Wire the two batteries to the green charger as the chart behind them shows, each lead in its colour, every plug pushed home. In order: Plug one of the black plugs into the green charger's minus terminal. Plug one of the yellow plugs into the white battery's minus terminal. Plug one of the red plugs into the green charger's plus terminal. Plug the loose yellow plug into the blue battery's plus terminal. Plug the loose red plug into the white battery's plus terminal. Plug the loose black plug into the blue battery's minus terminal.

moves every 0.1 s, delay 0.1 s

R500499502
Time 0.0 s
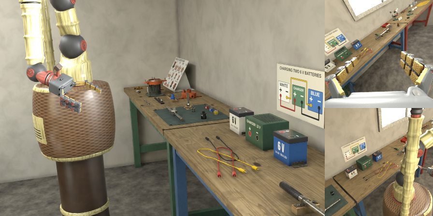C512 R423570638585540465452527416132e370440681

B501497500
B502488500
B504477500
R504500498 B507466499
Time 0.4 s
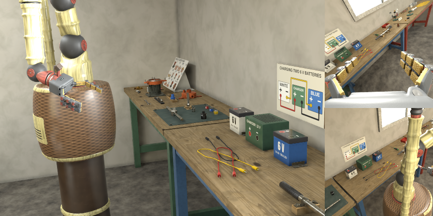C512 R424570637585540465452527416132e372440679

B509457499
B509451499
B509449499
B510449499
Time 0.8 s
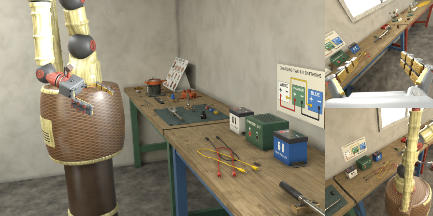C512 R439570621584540465452527416132e384440666

B510452499
B508458500
B506466500
B505476500
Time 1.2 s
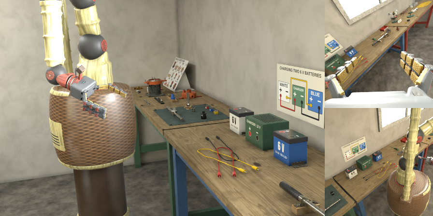C512 R453570607584541465452527417132e398440651

B503487500
hold
hold
hold
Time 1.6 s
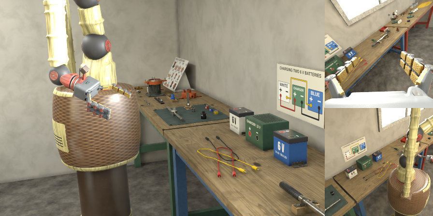C512 R455570603584540465452527417132e403440647

hold
hold
hold
hold
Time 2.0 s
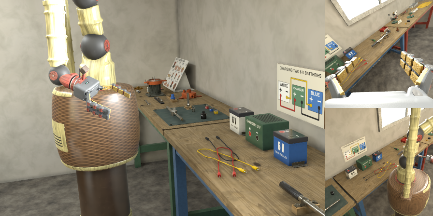C512 R456570603584540465452527417132e403440646

hold
R500498503500500500472
R503498505499497501500
R506498509497493502460
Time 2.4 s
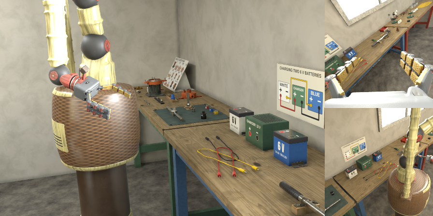C512 R456570604585541466453527416132e403440646

R511499515495488504460
R516500522492483505460
R520501529490478506460
R521503532489475507460
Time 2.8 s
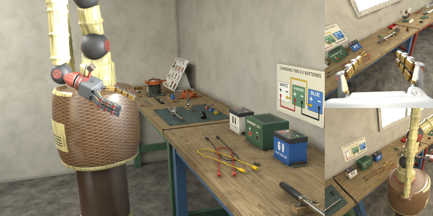C512 R461571611588543479470516406107e406439647

R522505533489474507460
R522507534488473506460
R522508534488473504460
R522508533488473504460
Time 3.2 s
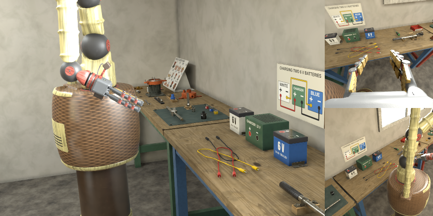C512 R472574626585552509513495401065e416438647

R522508533488473503466
R522508533487473502500
R521508534487473501500
R521508533487473501500
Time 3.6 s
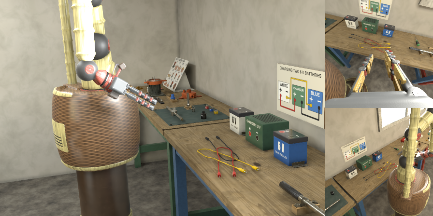C512 R481578638576558529547481414034e425438647

R521509532488473500500
R520509531488473500500
R520509531488474499500
R519509531489474498500
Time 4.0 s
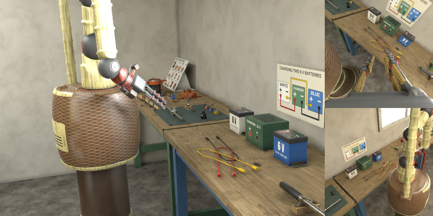C512 R491583652560566546577468445031e438438650

R519508530489474497500
R519508529489473496500
R519509529489473496500
R518510529490473496500
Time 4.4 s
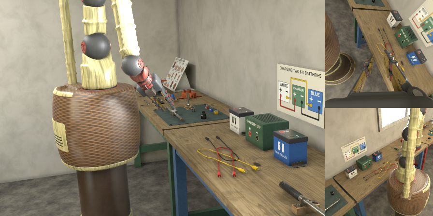C512 R500587665542572555590458486031e451439655

R518509529491474495500
R518509528491473494500
R518509528491473494500
R518509528491473494500
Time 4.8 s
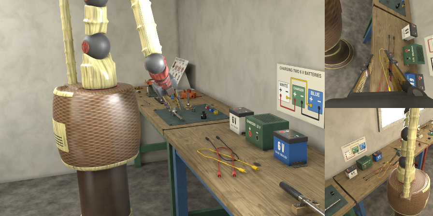C512 R509592677523578558583454529031e463441663

R518510528492473494500
R518510527492472493500
R519510527493472492500
R518510527493472493500
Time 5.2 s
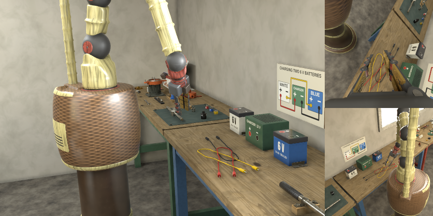C512 R518597690507584553559453566031e475443672

R518510527493473493500
R519510527494473492500
R519510527495472492500
R518510527495472492500
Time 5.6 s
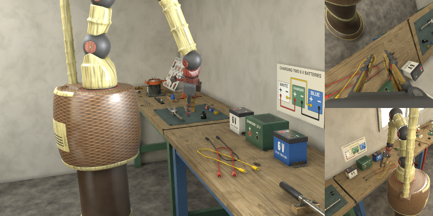C512 R527603702494589545520457588031e485447683

R518511526495472492500
R517511526496473492500
R518511526496473493500
R518511525496473493500
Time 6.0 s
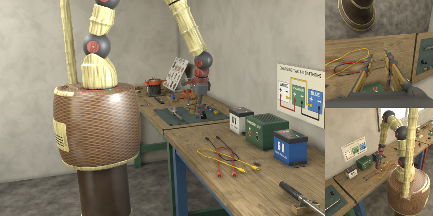C512 R535608713487593534477464591031e493452694

R518511525497472492500
R517512525497472492500
R517512525497472492500
R518512526497473492500
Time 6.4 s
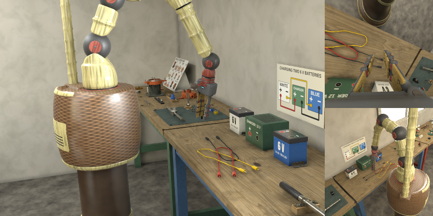C512 R545615726485597521434475571031e500459708

R518513525497473492500
R517514525498472493500
R517514524498472493500
R518515523498472492500
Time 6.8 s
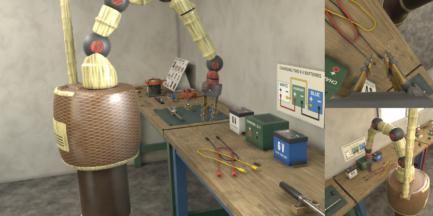C512 R553622737488599511408485537031e505466719

R516517523498472492500
R514519521498472493500
R512519518499474493500
R510517514499478494500
